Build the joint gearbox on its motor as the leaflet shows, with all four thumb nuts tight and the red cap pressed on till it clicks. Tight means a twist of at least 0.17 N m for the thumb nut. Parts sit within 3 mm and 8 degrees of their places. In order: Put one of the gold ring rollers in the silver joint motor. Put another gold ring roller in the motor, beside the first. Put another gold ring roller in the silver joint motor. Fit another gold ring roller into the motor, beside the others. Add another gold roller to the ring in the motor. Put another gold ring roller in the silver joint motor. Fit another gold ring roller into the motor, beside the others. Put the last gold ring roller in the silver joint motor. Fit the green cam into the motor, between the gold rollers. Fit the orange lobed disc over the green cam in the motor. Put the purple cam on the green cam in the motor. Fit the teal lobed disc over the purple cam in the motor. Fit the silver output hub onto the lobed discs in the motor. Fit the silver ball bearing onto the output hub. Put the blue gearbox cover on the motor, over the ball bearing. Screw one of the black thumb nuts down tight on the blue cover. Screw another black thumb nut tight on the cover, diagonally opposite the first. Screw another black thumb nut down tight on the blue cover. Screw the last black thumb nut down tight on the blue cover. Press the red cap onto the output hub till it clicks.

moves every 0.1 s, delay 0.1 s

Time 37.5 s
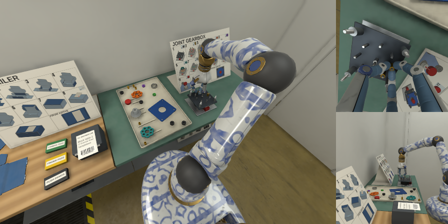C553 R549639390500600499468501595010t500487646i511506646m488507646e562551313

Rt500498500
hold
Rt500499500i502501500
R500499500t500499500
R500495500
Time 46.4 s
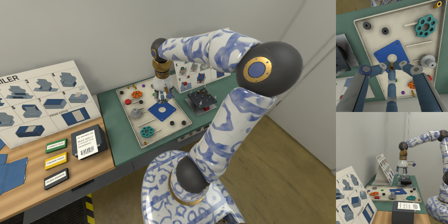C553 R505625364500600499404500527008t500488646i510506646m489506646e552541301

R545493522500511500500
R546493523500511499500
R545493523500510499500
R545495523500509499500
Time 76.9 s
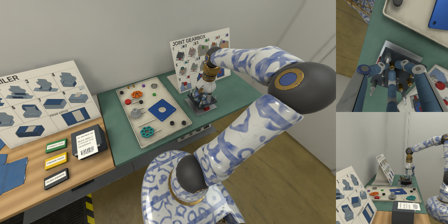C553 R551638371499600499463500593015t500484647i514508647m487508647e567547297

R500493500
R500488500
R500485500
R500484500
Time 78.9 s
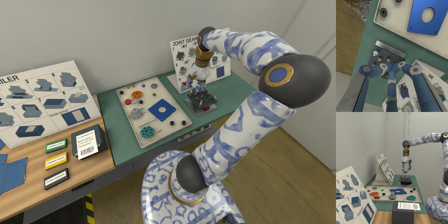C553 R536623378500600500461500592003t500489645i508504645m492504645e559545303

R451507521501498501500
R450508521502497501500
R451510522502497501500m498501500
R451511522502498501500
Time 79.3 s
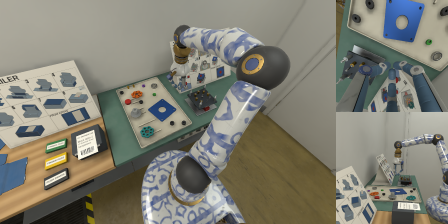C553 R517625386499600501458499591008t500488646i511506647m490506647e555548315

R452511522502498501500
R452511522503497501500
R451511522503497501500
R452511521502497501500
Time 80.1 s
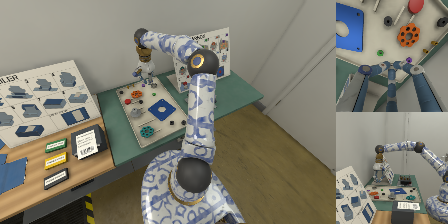C553 R474635405498600504451496587009t500488647i511507647m489507646e530566343

R452512522503498501500
R460514518502498501500
R470517514
R483516509
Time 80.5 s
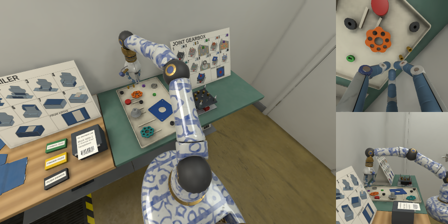C553 R452642414497600505448494585010t500488647i511507647m489507646e507582350

R493513505
R499507502
hold
hold
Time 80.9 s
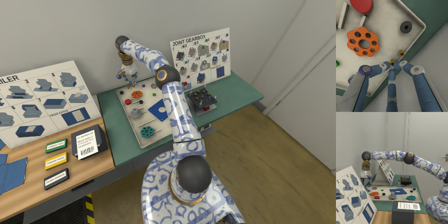C553 R449646416497600506448493585010t500488647i511507647m489507646e505585351

hold
hold
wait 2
R499501501501492500500
R499502501501485499500
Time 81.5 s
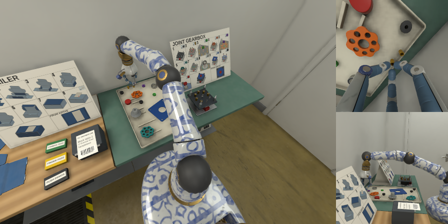C553 R449647416497600507446493584010t500488647i511507647m489507646e505585351

R499503501501483498500
R498503501501484499500
R499502501500490500500
R500502501
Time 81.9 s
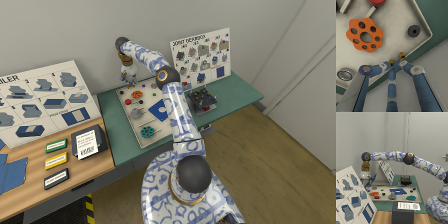C553 R448648417496600507427493568010t500488647i511507647m489507646e505587352

R500502500
R500503500
R500503500
R500504499500500499500
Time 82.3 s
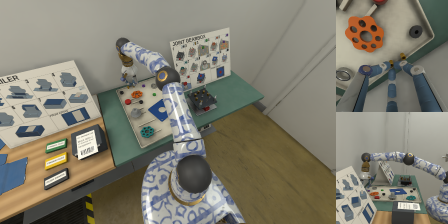C553 R448649417496600507427493568010t500488647i511507647m489507646e505587352

R502502495496500497500
R504501492493500496500e491519504
R504503494494500497500e496519505
R503505498
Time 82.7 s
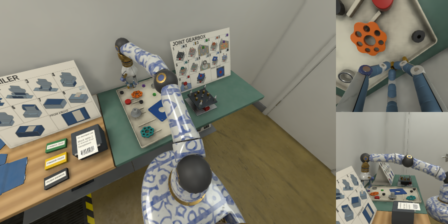C553 R449650415500600500427500568010t500488647i511507647m489507646e503590352

hold
hold
R500501500i499499499m501500500
R500500500
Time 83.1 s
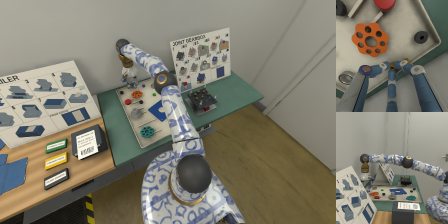C553 R450651414501600499427501568011t500487647i512507647m488507646e502593353

hold
hold
Rt500503500
Rt500505500
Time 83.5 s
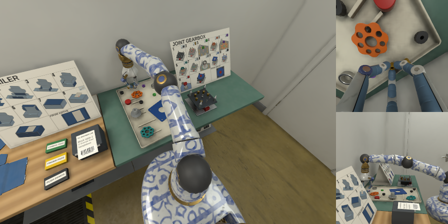C553 R450651414501600499427501568010t500488647i512506647m488507647e502593353

Rt500501500
Rt500502498i494497497m505497497
Rt500503497i493496496m507496496
Rt500504498i493497497m506496497
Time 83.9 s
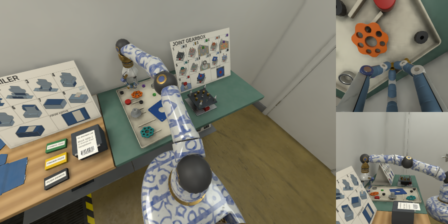C553 R450651414501600499427501568009t500489647i511506646m489507646e502593353

R500499500i494497498
R500494500
R501486499
R505475498500498500500e504493497
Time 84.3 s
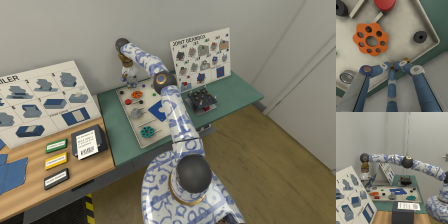C553 R450648414501600499427501568008t500489647i511506647m489506646e502592353

R512469496500495500500
R526474490500492500500
R540481484500490500500
R549485481499488500500
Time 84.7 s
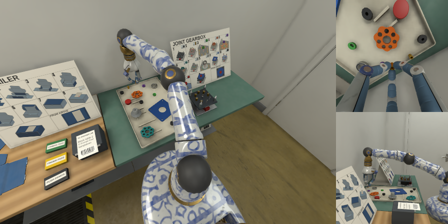C553 R460637410501600500420500560008t500489647i511506647m489506646e517584353

R550487481499487500500
R550489480499486500500
R551489480499484500500
R551489480499483500500
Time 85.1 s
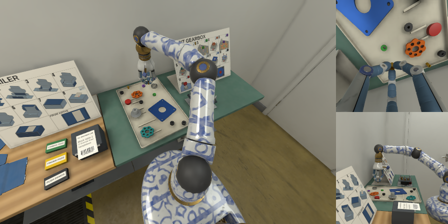C553 R479633403500600500410500544008t500489647i511506647m489506646e536577349

R550489480498483500500
R550489480498483499500
R550489480499483499500
R551489480499483500500
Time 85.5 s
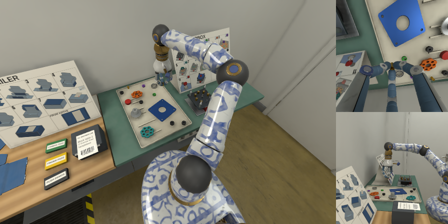C553 R503627393500600500401500517008t500489647i511506647m489506646e561571336

R551489480499482500500
R551489481499483500500e536504473
R550490481499484500500e533506473
R551493480499484499500e532507471
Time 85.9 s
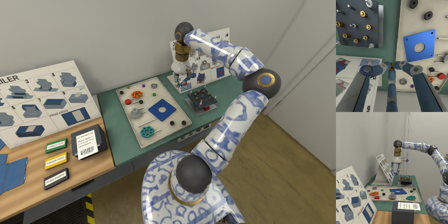C553 R526622385499600500400499491008t500489647i511506647m489506646e578572323

R551497480499485499500
R551500480499486500500
R549503481499488500500e521501465
R542508484499490499500e516500469
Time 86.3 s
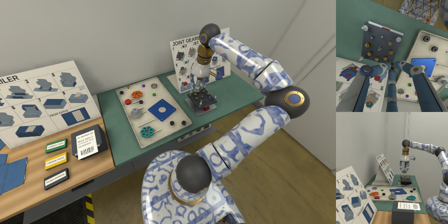C553 R547622376499600500404499471008t500489647i511506647m489506646e590574308

R533512487499493499500
R522512492499495500500
R512510495
hold
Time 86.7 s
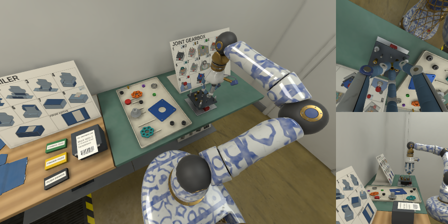C553 R558627372499600499407499463008t500489647i511506647m489506646e595577301

R501501500500500499500
R500500500i494496496m505498498
hold
hold
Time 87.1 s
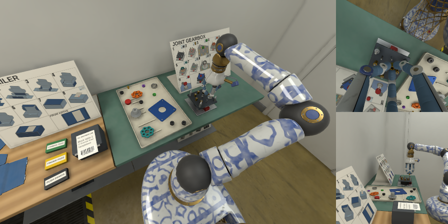C553 R558627372500600499407500463008t500489647i510505646m489507646e595577301

hold
hold
hold
R501501501
R501504501t500505498i494498498m505497498
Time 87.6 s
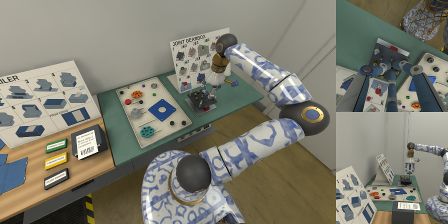C553 R558627372500600499407500463008t500489647i510505646m489507646e595577301

R501510501
R500515500
R500513500
R500509500
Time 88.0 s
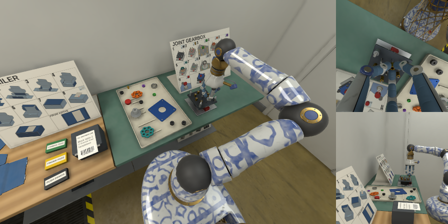C553 R558632372500600499407500463008t500489646i510506647m489507647e596579301

R500508500
R500508500t500504498i494496496
R500508500
R500508500
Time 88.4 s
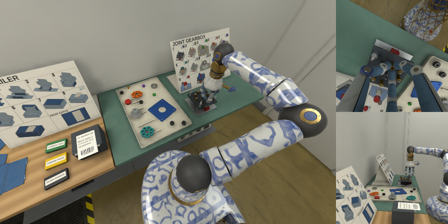C553 R558636372500600499407500463008t500489647i510506646m489507647e597581301

R500507500
R500504500
R500502500
hold
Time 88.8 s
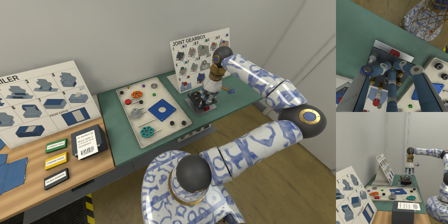C553 R558638372500600499407500463008t500489647i510506646m489507647e597582301

hold
Rt500503499i496498498m504498498
Rt500501499i499499499m502499499
Rt500499500i501500500m499500500
Rt500499500i501501500m499501500
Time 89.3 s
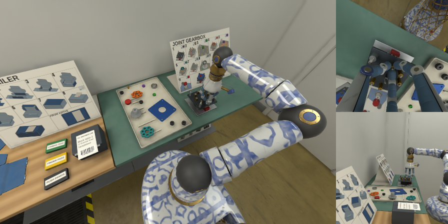C553 R558638372500600499407500463008t500489647i511506646m489507647e597582301

Rt500498500i501501500m498501500
Rt500497500i502501500m498501500
Ri502501500m498501500
Rt500498500i501501500
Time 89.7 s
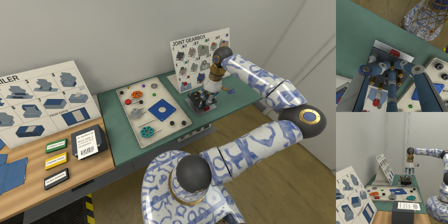C553 R558638372500600499407500463014t500486647i513507646m487508647e597582301

R500499500
R500495500t500499500
R500490500e499499500
R500486500e499499501
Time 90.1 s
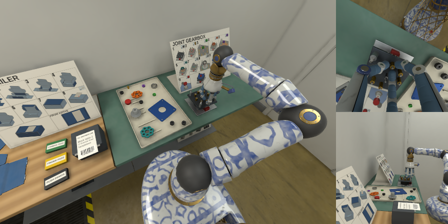C553 R558636372500600500407500463016t500484647i514508646m486508647e597581301

R500484499e497494500
R499484500e496492500
R499485500
R500491500
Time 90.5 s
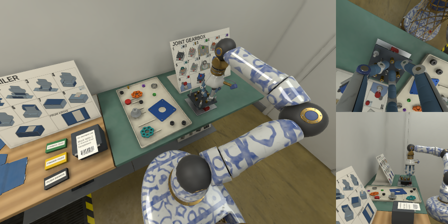C553 R558630372500600500407500463016t500484647i514508646m486508647e596579301

R500496500
hold
hold
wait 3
R496495501t500501499i499499499m502499499
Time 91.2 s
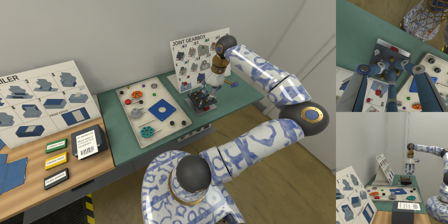C553 R558628372500600499407500463016t500484647i514508646m486508647e595578301

R490489504500502500500t500507497i492495496m509494495
R477487508500505500500t500502500i499499500m502498500
R463488513500507501500t500504498i494497497m506496497
R454492516500509501500t500512493i485492490m515491490
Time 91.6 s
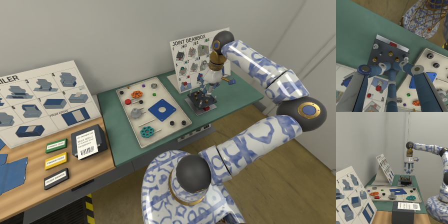C553 R551624375500600499405499468007t500488645i510505645m490505645e590573307

R451497517500510501500t500501500i499500500m501499500e476491531
R449501518500512501500t500505498i493496497m507496496e475494532
R448504518501513502500t500500501i500500501m501500500e473494530
R449506517501513502500t500496502i505503503m495503503e472496527
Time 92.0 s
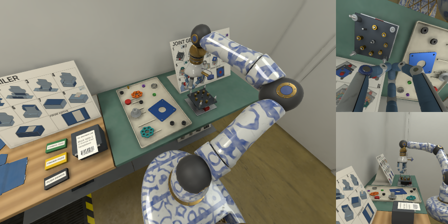C553 R532623381499600499402499482000t500491644i507504643m493503644e581570318

R450508517501514502500i505503503e470498527
R450510518501514502500e468499527
R450510518502514502500t500499501e467501526
R450510518502515501500m500501500
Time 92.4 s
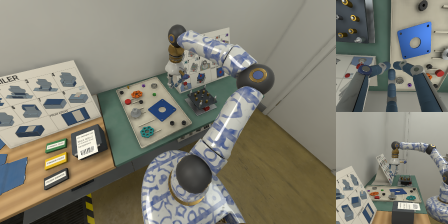C553 R507627390497600500400497505009t500487646i511506646m489506646e564569333

R450510518501516501500
R449510518502515502500
R450510518502515502500
R451510517502514501500
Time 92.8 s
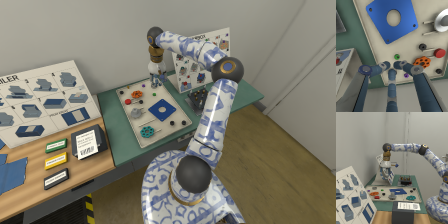C553 R488631397496600502403496525010t500487647i511506646m489506646e550570341

R450511518502514501500
R449511518502513501500
R450511518502512501500
R451510518502512501500
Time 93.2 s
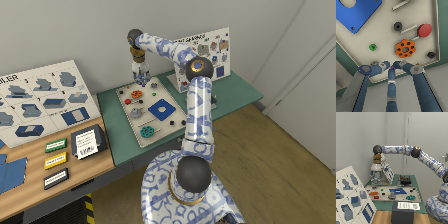C553 R463636405497600504411495546010t500487647i511506646m489506646e524578350

R453510517502510501500
R466510512502507501500
R480510507502505501500
R487508505
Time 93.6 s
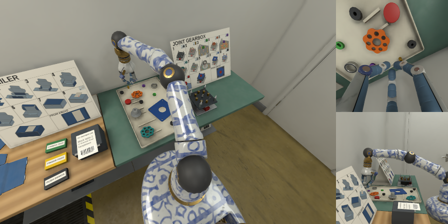C553 R447640411497600505418494557010t500487647i511506646m489506646e508584351

R486507504e487525506
R490508505501502500500e490537510
R498509505501504500500e497528508
R500507503e500514504
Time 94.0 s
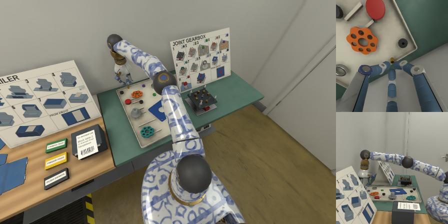C553 R441644413496600507420493560010t500487647i511506646m489506646e501597354

R500503501500501500500
hold
hold
hold
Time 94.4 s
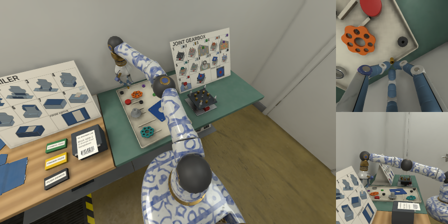C553 R441646413496600507421493561010t500487647i511506646m489506646e501598354

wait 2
R499504500
R498509500
R499509500e501501501
R500506500e502497500
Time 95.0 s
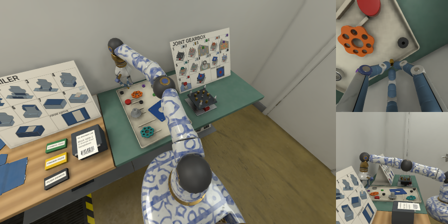C553 R440648413497600507421493561010t500487647i511506646m489506646e501599354

R500504499e500497501
R500503499500500500500e502497500
R501502498499500499500e499501500
R503500496498500499500e498504502
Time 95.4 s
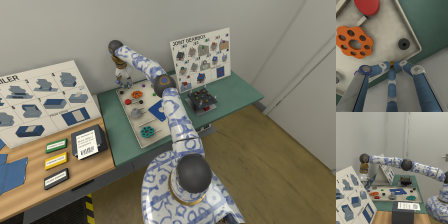C553 R440650413497600506421494561010t500487647i511506646m489506646e501598354

R502500496497500499500e498504500
R503500497e499501501
Re500500501
R501500499
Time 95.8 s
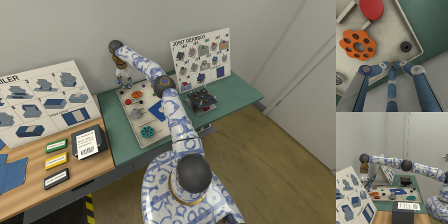C553 R441650412498600504421496562010t500487647i511506646m489506646e502599355

hold
hold
Rt500503500i498499500m502499500
Rt500505500i496498500m504498500
Rt500505500m499500500
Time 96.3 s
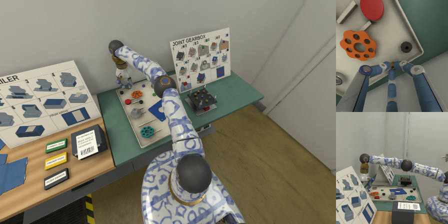C553 R441650411498600504421496562007t500490647i510506647m490506647e502599355

Rt500505500i500501500m499500500
Rt500501499i498499499m502499499
Rt500503498i494497497m507496497
R500499500i493496497m508496497
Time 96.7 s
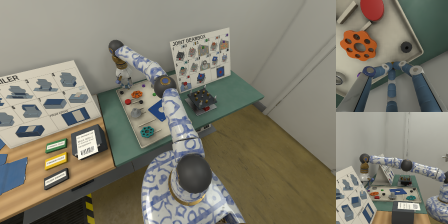C553 R441650411498600504421496562004t500493646i510505647m490506647e502599355

R500494500
R502489499
R505477498500501500500i496498498m504498498e500482496
R510468496t500501501i499500501m501500501e505475495
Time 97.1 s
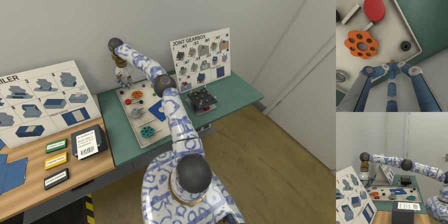C553 R442644411498600504422496562000t500493646i507504646m493504646e502595354

R524471492500502500500t500503501i497498501m503498501
R539480490499503500500i496498500
R548486488499503500500t500504498i495497497m504497497
R550490486499503500500t500507497i492495496m508496496
